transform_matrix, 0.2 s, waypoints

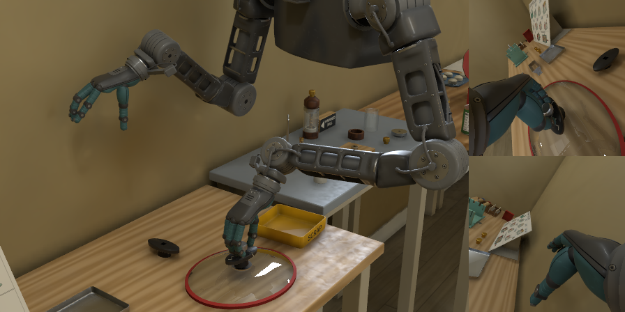R 522 -172 1144, 34 -1 -94, 94 0 34, 96, tips 15 -12 123, 21 106 124, 4 106 125, -13 107 122. L 303 92 883, 0 0 -100, -98 -20 0, 32, tips 15 -23 124, 21 -70 125, 4 -71 125, -12 -71 122. Base. Camera 995 1214 1622, -48 -80 -37, -86 52 0
right matrix: 0.005 0.941 0.339 0.522 1.000 -0.002 -0.011 -0.172 -0.010 0.339 -0.941 1.144; gripper: 0.096; thumb: 0.015 -0.012 0.123; index: 0.021 0.106 0.124; middle: 0.004 0.106 0.125; ring: -0.013 0.107 0.122
left matrix: 0.196 -0.981 -0.004 0.303 -0.981 -0.196 0.001 0.092 -0.002 0.003 -1.000 0.883; gripper: 0.032; thumb: 0.015 -0.023 0.124; index: 0.021 -0.070 0.125; middle: 0.004 -0.071 0.125; ring: -0.012 -0.071 0.122
base: 0.000 0.000 0.000

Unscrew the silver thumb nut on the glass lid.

right matrix: 0.006 0.941 0.339 0.523 1.000 -0.002 -0.012 -0.172 -0.011 0.339 -0.941 1.144
left matrix: -0.279 -0.960 0.004 0.303 -0.960 0.279 -0.008 0.092 0.007 -0.006 -1.000 0.883; index: 0.021 -0.071 0.125; ring: -0.012 -0.070 0.122
